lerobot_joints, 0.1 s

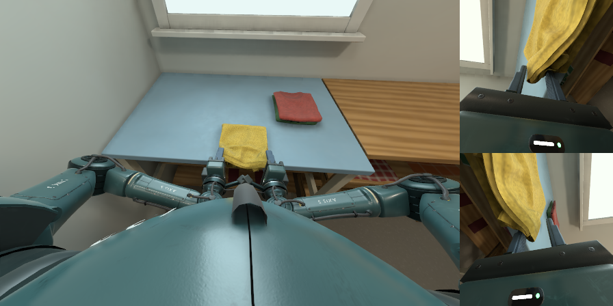R joints 54 35 -108 123 -31 -94 18, 432 -97 37, 97 2 -26, 26 -6 96, 40. L joints 50 29 -104 120 -31 -96 13, 431 66 35, 97 -1 -26, -26 -5 -97, 40. Torso joints 355. Base. Head 5 52. Camera 104 7 476, 61 5 -79, 9 -100 0
{"right_j1.pos": 53.8, "right_j2.pos": 34.8, "right_j3.pos": -108.0, "right_j4.pos": 123.0, "right_j5.pos": -31.2, "right_j6.pos": -93.7, "right_j7.pos": 17.7, "right_grip.pos": 36, "left_j1.pos": 49.9, "left_j2.pos": 28.8, "left_j3.pos": -103.7, "left_j4.pos": 119.6, "left_j5.pos": -31.4, "left_j6.pos": -96.0, "left_j7.pos": 13.0, "left_grip.pos": 36, "t1.pos": 355.1, "forward.pos": 0.0, "left.pos": 0.0, "turn_left.pos": 0.0, "pan.pos": 5.1, "tilt.pos": 51.9}

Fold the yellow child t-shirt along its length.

{"right_j1.pos": 53.5, "right_j2.pos": 34.8, "right_j3.pos": -108.0, "right_j4.pos": 122.5, "right_j5.pos": -31.5, "right_j6.pos": -93.2, "right_j7.pos": 18.4, "right_grip.pos": 30, "left_j1.pos": 49.7, "left_j2.pos": 28.6, "left_j3.pos": -104.0, "left_j4.pos": 118.9, "left_j5.pos": -31.6, "left_j6.pos": -95.9, "left_j7.pos": 12.9, "left_grip.pos": 27, "t1.pos": 355.1, "forward.pos": 0.1, "left.pos": 0.0, "turn_left.pos": 0.0, "pan.pos": 5.1, "tilt.pos": 51.9}
